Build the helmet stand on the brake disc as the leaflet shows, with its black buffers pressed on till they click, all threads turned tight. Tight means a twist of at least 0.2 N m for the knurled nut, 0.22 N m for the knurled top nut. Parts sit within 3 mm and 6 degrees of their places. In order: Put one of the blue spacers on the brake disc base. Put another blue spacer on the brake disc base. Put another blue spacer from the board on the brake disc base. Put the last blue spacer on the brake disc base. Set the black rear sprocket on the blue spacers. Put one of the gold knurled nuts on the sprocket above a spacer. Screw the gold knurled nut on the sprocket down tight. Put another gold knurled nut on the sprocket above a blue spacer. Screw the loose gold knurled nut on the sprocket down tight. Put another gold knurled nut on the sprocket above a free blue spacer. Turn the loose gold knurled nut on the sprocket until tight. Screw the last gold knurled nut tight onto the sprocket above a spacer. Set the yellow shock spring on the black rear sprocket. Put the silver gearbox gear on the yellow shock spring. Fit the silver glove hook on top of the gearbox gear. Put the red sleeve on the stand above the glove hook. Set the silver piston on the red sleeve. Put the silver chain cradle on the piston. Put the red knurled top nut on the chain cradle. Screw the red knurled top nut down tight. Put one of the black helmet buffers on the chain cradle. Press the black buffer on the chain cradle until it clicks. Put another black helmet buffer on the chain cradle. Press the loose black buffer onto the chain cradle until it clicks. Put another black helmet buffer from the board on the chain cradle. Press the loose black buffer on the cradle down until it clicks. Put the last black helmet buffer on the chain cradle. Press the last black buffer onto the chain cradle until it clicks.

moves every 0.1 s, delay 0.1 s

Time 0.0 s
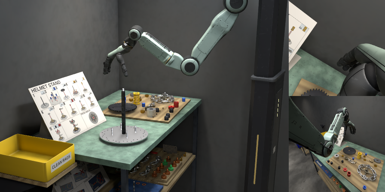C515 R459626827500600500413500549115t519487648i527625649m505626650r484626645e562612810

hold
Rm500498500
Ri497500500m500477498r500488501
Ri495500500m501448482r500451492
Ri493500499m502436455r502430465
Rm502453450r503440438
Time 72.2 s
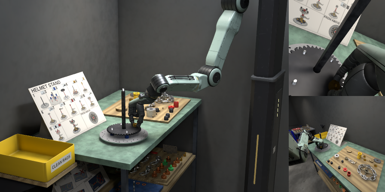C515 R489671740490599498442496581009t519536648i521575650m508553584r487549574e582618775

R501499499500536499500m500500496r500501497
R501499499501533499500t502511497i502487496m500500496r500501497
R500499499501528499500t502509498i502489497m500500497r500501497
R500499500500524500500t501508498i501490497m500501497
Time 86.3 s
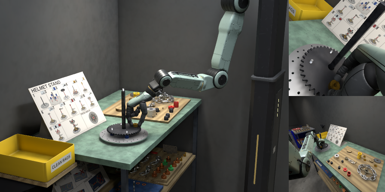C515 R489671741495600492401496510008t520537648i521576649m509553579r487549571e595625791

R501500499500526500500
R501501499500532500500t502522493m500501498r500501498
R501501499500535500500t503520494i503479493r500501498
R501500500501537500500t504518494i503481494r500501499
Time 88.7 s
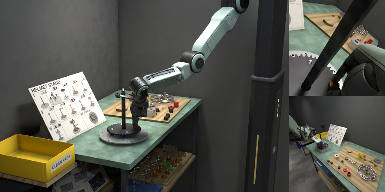C515 R489671740492600505511496599012t520535648i521577650m509554576r487551568e559597758

R500501501500471501500
R500501501500468501500
R500500501500465501500
R500500501500462501500
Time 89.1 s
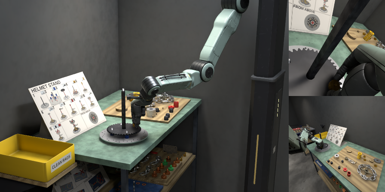C515 R489671740491600500467497594012t520534648i521578650m509554576r487551568e572610766

R500500501500461501500
R499500501500461501500
R499500501500462501500
R499500500499463501500
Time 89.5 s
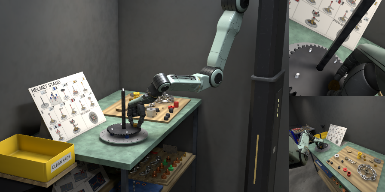C515 R489671740492600496420496560012t520534648i521578650m509554576r487551568e586621779

R499500500499465501500
R499500500499468501500t499500500i500501500m500499510r500497509
R499500500499478500500t499501500i500499500m499499514r500497512
R500500500499489500500t500511498i501490498m499499509r500498508
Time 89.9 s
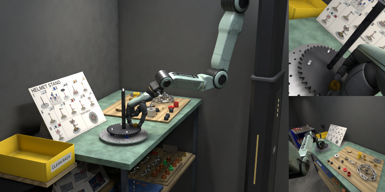C515 R489671740495600493401496515012t520534648i521579650m509552581r487549572e594625789

R500500500499506500500t502520494i503480494m500500499r500501500
R500500500500522500500t502524492i504477492r500500496
R501500499500530500500m500500496
R501500499500534500500m500500496r500500497
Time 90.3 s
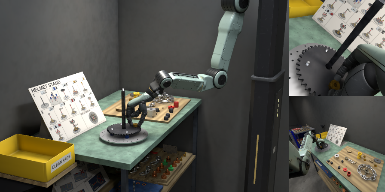C515 R489671740494600493405496530007t519538648i521576649m508552584r487549575e594625789

R500500500500536500500t504521493m500500496r500501497
R500500500501538500500i503479493m500500496r500501497
R501500500501539499500t505520494i503480493m500500496r500501497
R501500499501539499500t504519494i502481494r500501497
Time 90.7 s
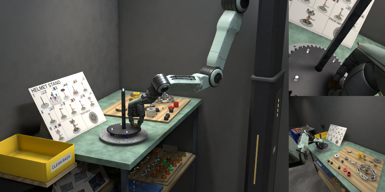C515 R489671740490599497435496576007t518538648i522575650m508552579r487549571e586620778

R500500499500539499500i501482494m500501498r500501497
R500500499500536499500t504517495i502483495m500502498r500501498
R501499500500533499500i503484495r500501498
R501499500500528500500t503516495i502484495
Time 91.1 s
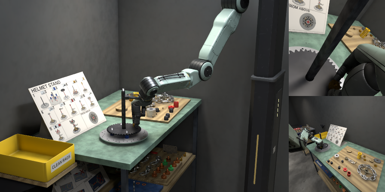C515 R489671740491600502486496599008t519537648i521576650m508554576r487551568e571609765

R500500500500524500500i502485495
R500500500500521499500t503515496
R500500500500520499500t502513497i502488497
R500499500500515499500t501506499i500495499
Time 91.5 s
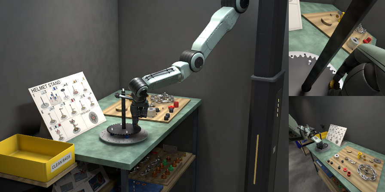C515 R489671740492599506522496597009t520537648i522575650m508554575r487551567e558596757

R500499501500508499500t500501500i499500500
R500500501500497500500t500500499i499501500
R501500500499487500500t501500500
R501500501499482500500t501500500i500501500
